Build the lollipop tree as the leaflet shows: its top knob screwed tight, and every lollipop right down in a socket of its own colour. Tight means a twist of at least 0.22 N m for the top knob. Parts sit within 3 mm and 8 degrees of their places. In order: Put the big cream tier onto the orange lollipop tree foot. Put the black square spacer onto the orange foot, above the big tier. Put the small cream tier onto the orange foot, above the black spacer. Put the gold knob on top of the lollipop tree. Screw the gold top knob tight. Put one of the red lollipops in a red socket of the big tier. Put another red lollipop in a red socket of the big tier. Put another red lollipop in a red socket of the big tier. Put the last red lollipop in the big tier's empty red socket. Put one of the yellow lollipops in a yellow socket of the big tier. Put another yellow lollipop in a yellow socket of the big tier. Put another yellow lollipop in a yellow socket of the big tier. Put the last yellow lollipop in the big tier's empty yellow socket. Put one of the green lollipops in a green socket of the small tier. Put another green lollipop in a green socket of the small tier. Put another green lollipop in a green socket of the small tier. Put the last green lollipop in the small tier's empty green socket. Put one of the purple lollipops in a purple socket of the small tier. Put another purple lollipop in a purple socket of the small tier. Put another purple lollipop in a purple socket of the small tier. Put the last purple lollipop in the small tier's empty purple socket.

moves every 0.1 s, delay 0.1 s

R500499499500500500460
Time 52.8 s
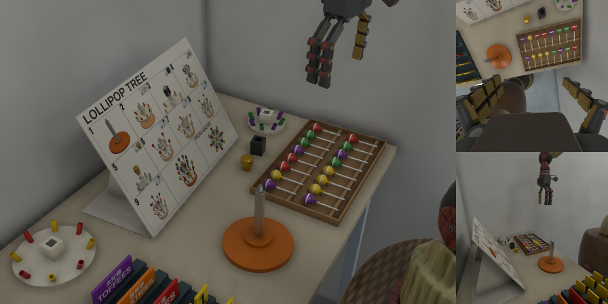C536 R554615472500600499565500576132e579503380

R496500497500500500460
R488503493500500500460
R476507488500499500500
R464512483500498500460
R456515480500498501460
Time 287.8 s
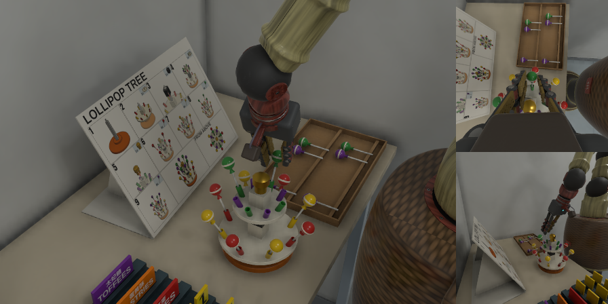C536 R524649449515588545592504461026e574503405

R501499500500500500514
R501499500500500500506
hold
hold
hold
hold
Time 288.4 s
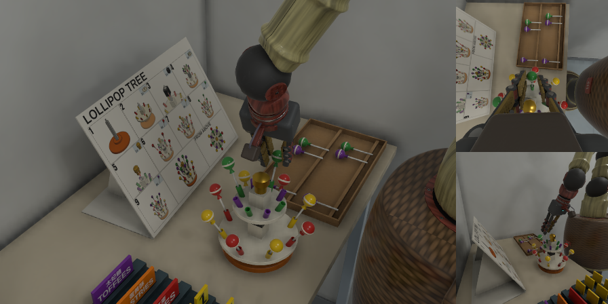C536 R524649449515588545592504461029e574503405

R502497500
R502490500
R502482500500499500500
R503477501499495498500
R506477505497491495500
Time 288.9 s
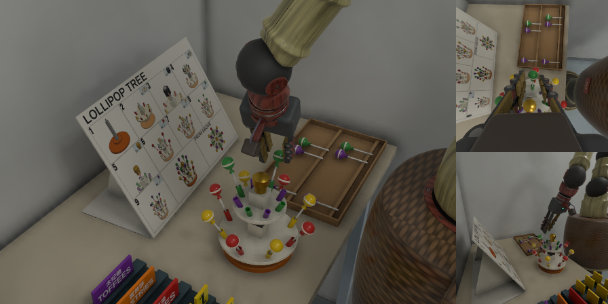C536 R524645450515588546592504462032e577501405

R507479513496487494500
R509483521496485492500
R511489525495485491500
R512494527495485491500
R512499529495485491500
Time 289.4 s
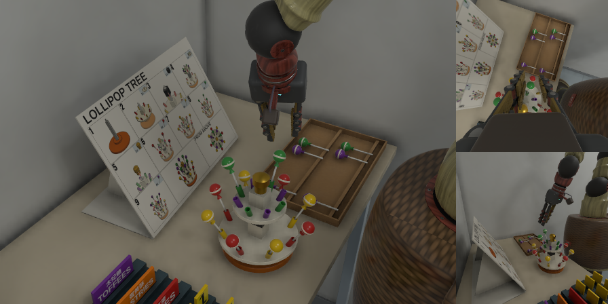C536 R528636457515589542598491485032e583495406

R512502530494485491500
R512505530493486491500
R512507530493486491500
R511509530493486490500
R511510530492487490500
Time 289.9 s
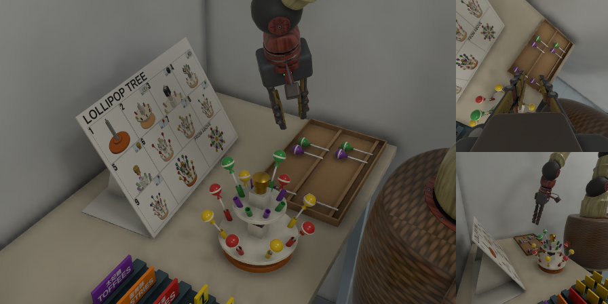C536 R533639473519592535596475513032e577494414

R511512529491488490500
R512513530490488491500
R512515529489488491500
R511516530489489491500
R510517529489489491500
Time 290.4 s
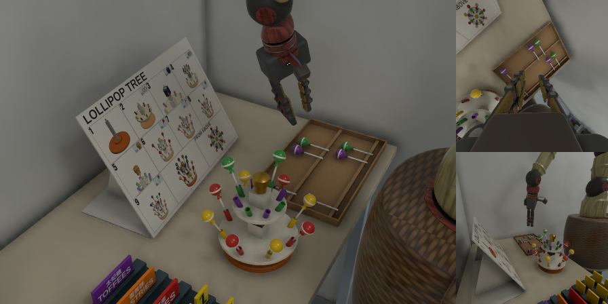C536 R538646489529593523584464540032e567499430

R510519529488490492500
R510519528487491492500
R510520528486491492500
R509521527486491493500
R509522526485492495500
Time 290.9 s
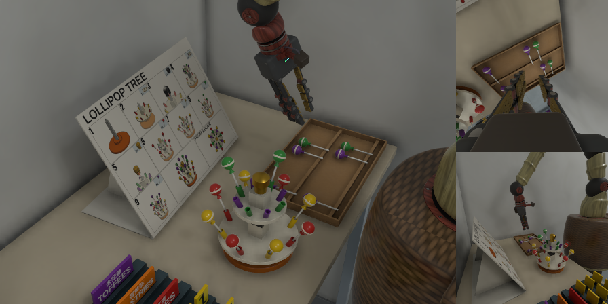C536 R543657504541591506569465563032e558511451

R509522525485493495500
R509523525485493496500
R508524523484493497500
R507525522484494497500
R506525519484494498500
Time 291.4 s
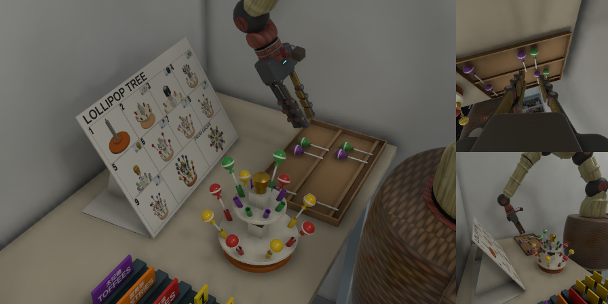C536 R547670518549586485557481580032e552530472

R505525515485495499500
R503522509489496500500
R502518503494498500500
R501509499
R500502498
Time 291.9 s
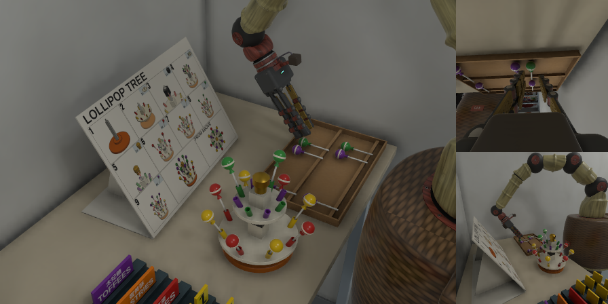C536 R549683526553579468551500586032e550551485

hold
hold
hold
hold
hold
R500498497
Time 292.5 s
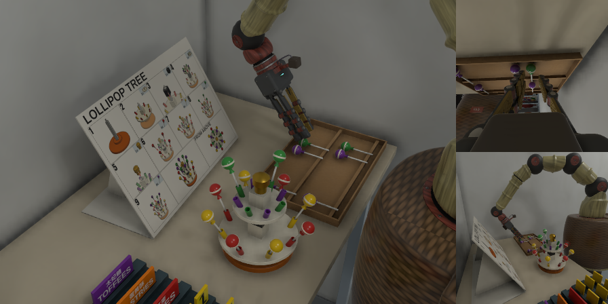C536 R549684526553579469551500586032e550551485

hold
hold
hold
R499504499500500500496
R499510498
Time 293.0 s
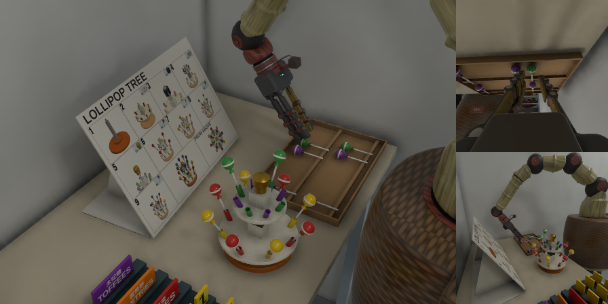C536 R549684525553579469551500586032e550551485

R499513498
R500511499
R500506499
hold
hold
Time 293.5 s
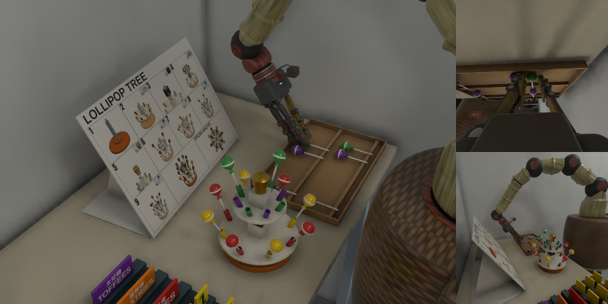C536 R549690525553579469551500586028e549556486

hold
hold
hold
R500498498500500500494
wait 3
R501498499500500500504
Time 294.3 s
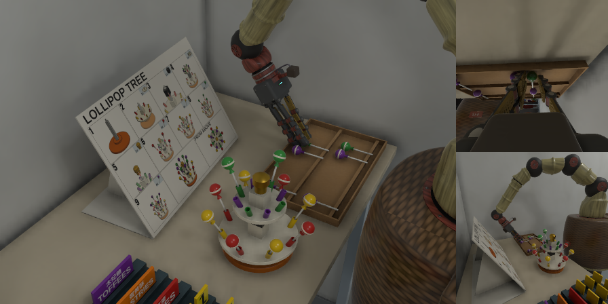C536 R548690525553579469551500586027e549556486

hold
hold
hold
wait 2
R500490499
R500481499
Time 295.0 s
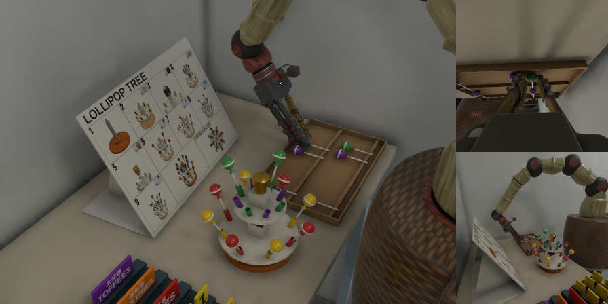C536 R549690525553579469551500586026e549556486

R500472498499499503500
R500468496498498506500
R498465493497496510500
R496463488495495514500
R495462485495494517500
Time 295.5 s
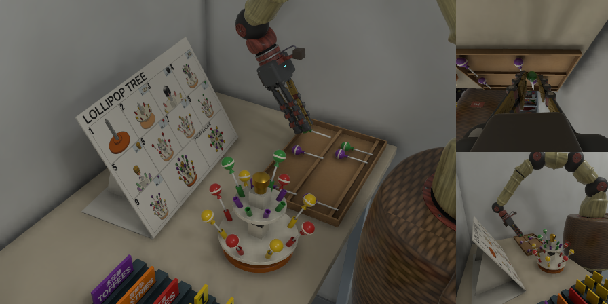C536 R548676524547582469547506588026e553542482

R493463483496493517500
R491464480496493517500
R490464478496493517500
R489465476496492517500
R488466474497492517500
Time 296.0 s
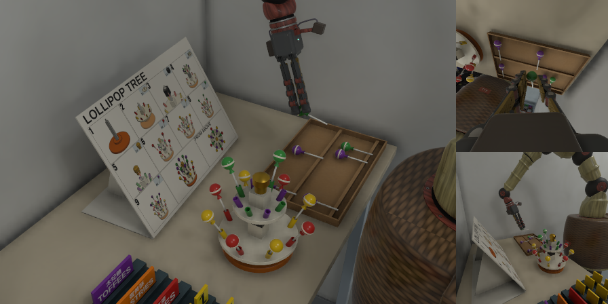C536 R544658515524591467531525592026e563520471

R487467471498492517500
R486467470499491517500
R485468467499490517500
R484469465499490516500
R483472463500490516500
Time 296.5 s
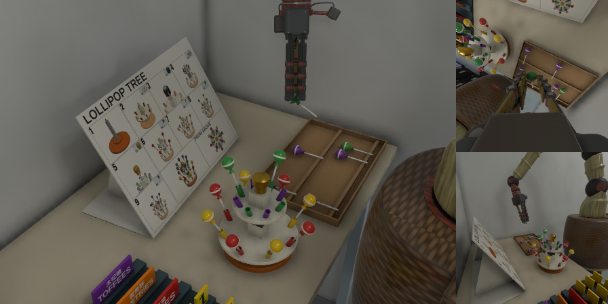C536 R537641500501594467506533594026e573503455

R482473461500489516500
R481475459501488515500
R481477457502487515500
R480480454502487514500
R480483453502487513500
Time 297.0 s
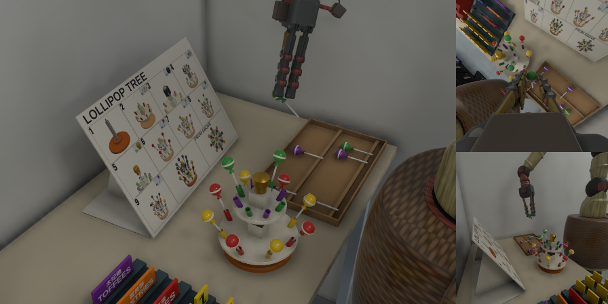C536 R528628480482593468478528593026e580492436

R479486451502485512500
R480490450502484512500
R480495449503484511500
R481500449503484510500
R482505449502483509500
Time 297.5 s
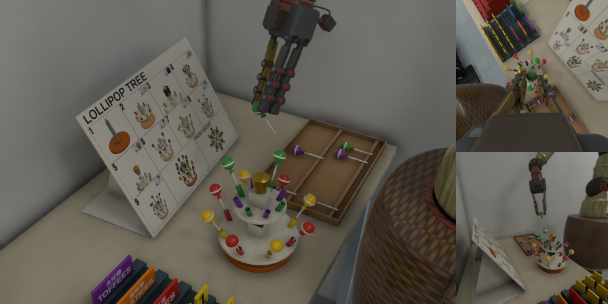C536 R517622454471590467449515585026e586487419

R483510450502483508500
R485516452502482506500
R488522456502482505500
R492528464502482504500
R497532474502484503500
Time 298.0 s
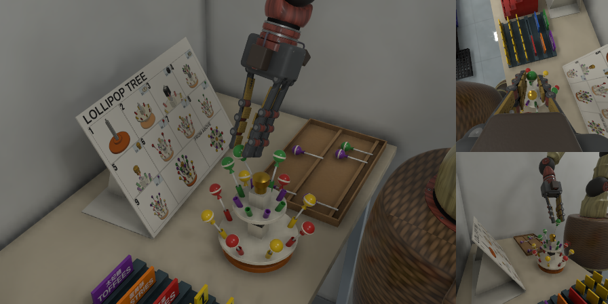C536 R508629429472588462424504565026e583489413

R501527488501490502500
R504519500500496501500
R505509503
R503503501
hold
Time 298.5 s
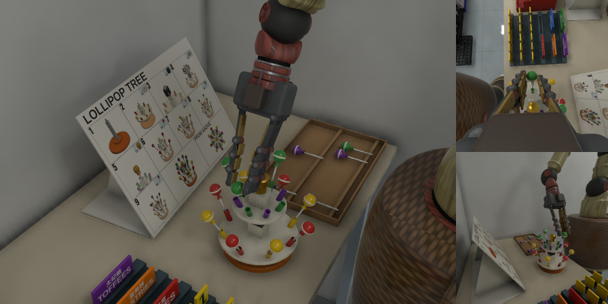C536 R508642423476588459414501552026e575495417

hold
hold
hold
R502499502
R503499502
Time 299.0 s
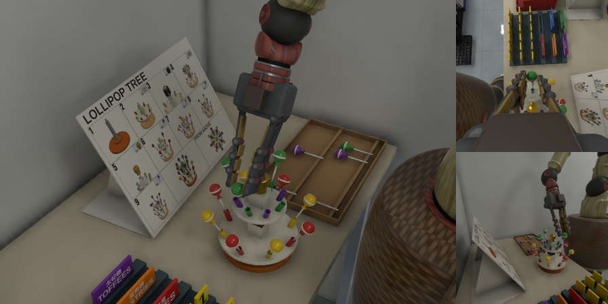C536 R507642422476588460414501552026e575495417

hold
hold
R501498500
hold
hold
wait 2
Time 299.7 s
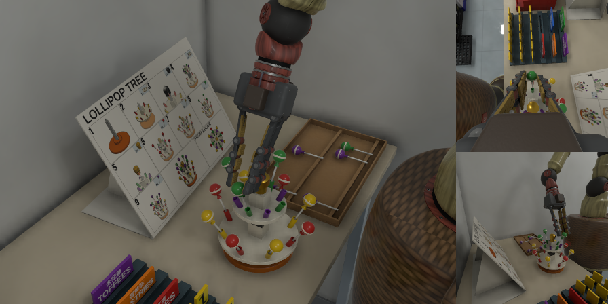C536 R508642423476588460415501552026e575495417

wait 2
R503501501
R504503501
R504505502
R503505503
R503507504
R504508504
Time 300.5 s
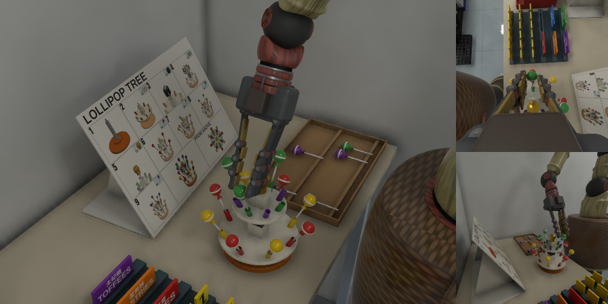C536 R509645424476588459414501552026e574496419

R504508503
R504506502
R503503502
R502500501
hold
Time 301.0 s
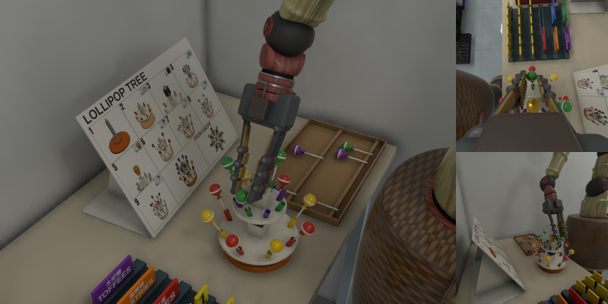C536 R510649425476588459414501552026e572499421

hold
R501499500500500500514
R501499500500500500506
hold
hold
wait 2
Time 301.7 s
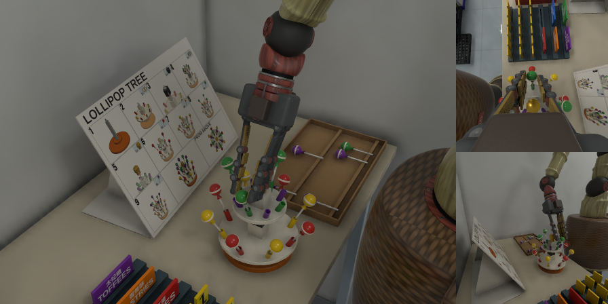C536 R510649425476588459415501552030e572499421

hold
hold
hold
hold
R502494501
